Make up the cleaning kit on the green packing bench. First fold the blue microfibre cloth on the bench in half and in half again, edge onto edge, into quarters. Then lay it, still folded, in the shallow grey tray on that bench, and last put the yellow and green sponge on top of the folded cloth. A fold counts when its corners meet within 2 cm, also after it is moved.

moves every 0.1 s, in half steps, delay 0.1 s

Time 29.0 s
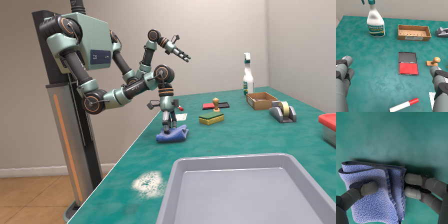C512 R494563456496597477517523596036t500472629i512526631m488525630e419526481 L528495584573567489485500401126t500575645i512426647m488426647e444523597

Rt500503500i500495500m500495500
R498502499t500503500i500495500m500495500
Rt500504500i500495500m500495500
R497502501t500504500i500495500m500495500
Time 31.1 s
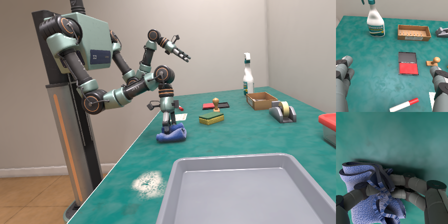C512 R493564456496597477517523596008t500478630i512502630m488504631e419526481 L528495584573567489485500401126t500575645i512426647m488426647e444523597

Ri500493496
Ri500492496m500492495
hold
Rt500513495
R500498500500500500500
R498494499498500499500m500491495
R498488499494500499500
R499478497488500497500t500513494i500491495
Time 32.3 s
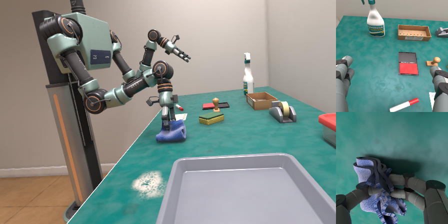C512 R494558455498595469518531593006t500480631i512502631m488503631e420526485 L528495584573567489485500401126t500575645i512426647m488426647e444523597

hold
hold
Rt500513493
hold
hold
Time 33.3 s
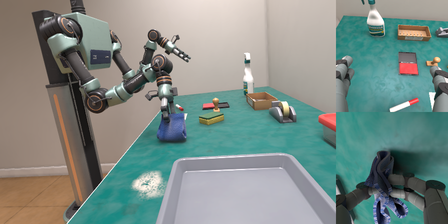C512 R495549448501591458518542589006t500480631i512502631m488503631e422525485 L528495584573567489485500401126t500575645i512426647m488426647e444523597

R516446399466498493500
R518452385465498495500m500491495
R520456379468498494500
R521456378478498496500m500491495
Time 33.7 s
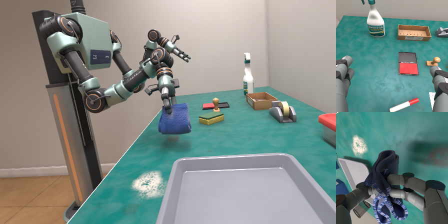C512 R498538428505579439518560578006t500479631i512502631m488502631e424524475 L528495584573567489485500401126t500575645i512426647m488426647e444523597

R521456378486498496500t500514493
R521450378
R520452379
R519450381
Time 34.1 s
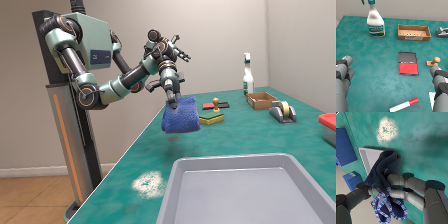C512 R503529403507572430519568571005t500480632i512501631m488502631e426517455 L528495584573567489485500401126t500575645i512426647m488426647e444523597

R518448379499500502500
R519450383499498502500
R520450384
R518456398
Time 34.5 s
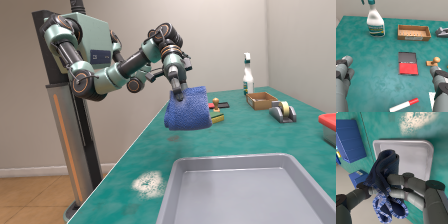C512 R507519378506572431518568571005t500480632i512502631m488502631e432504440 L528495584573567489485500401126t500575645i512426647m488426647e444523597

R515460410
R512466426
R511472443
R505482469
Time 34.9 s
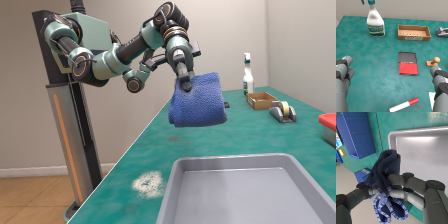C512 R511512358506572431518567572005t500480632i512502631m488502631e439491433 L528495584573567489485500401126t500575645i512426647m488426647e444523597

hold
hold
hold
hold
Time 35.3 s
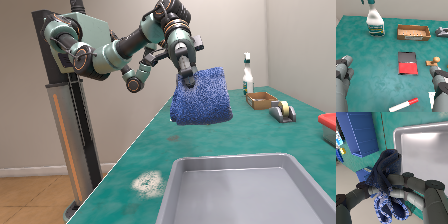C512 R512510353507572431518568572005t500480632i512502631m488502631e440488432 L528495584573567489485500401126t500575645i512426647m488426647e444523597

hold
hold
R497496505
hold
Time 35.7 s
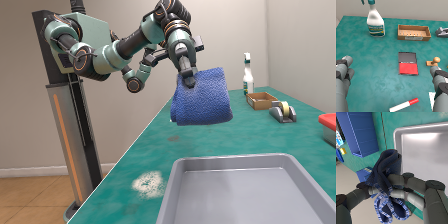C512 R512510354507572431518568571005t500480632i512502631m488502631e440488432 L528495584573567489485500401126t500575645i512426647m488426647e444523597

hold
hold
hold
R499498502
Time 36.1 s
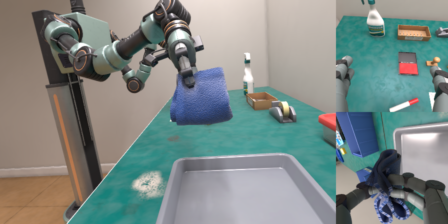C512 R512510354507572430518568571005t500480632i512502631m488502631e440489432 L528495584573567489485500401126t500575645i512426647m488426647e444523597

R499508502e504510502 L499510502e502510501
R497522501e504526502 L499524502e502526501
R497540503e501542503 L497542501e498542499
R499550502e501546503 L497552501e493548501
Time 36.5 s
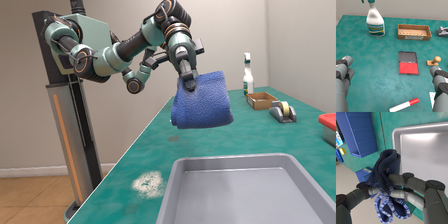C512 R512513354507572431518568571005t500480632i512502631m488502631e440491432 L528497584573567489485500401126t500575645i512426647m488426647e444525597

R499554502e501550503 L497556503e490550502
R497544501e501546503 L498546504e497546501
R497540503e502544501 L498542504e502544501
R498538504e502542501 L499540502e503542499
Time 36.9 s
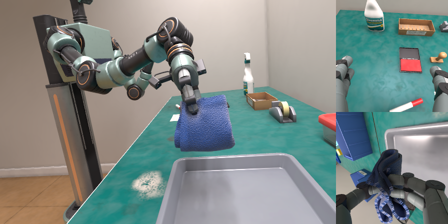C512 R512524354507572431518568571005t500480632i512502631m488502631e440501432 L528508584573567489485500401126t500575645i512426647m488426647e443535597

R498540504e504544502 L499544502e500544500
R499540502e504542502 L499542502e503544499
R497532501e504540500 L497534501e510540498
R497520501e504532500 L497520501e514530498
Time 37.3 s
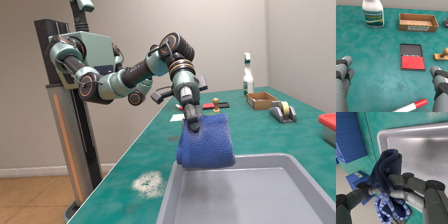C512 R512532354507572431518568571005t500480632i512502631m488502631e440509432 L528517584573567489485500401126t500575645i512426647m488426647e443544597

hold
hold
hold
hold
